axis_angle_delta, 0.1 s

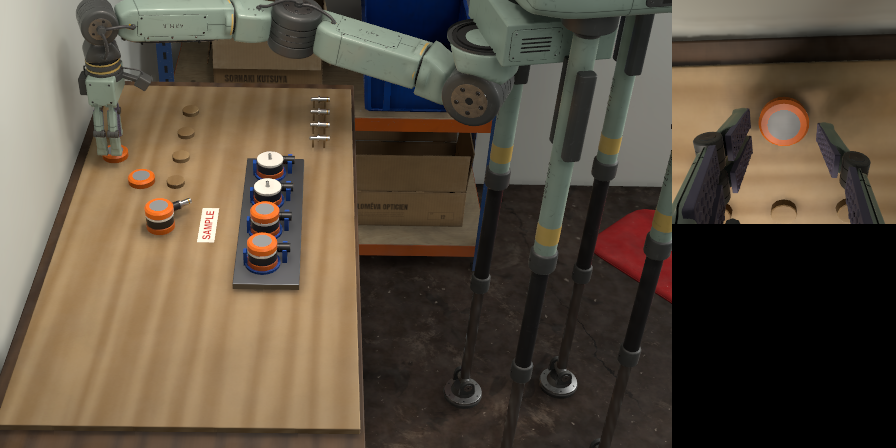R 896 -151 856, 0 0 -100, -22 -98 0, 58. Base. Camera 808 1553 1932, -16 -78 -61, -98 19 2

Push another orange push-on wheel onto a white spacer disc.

position: -0.1 0.0 -2.0; rotation: 0.81 -0.58 -0.02 0.1
base: 0.0 0.0 0.0
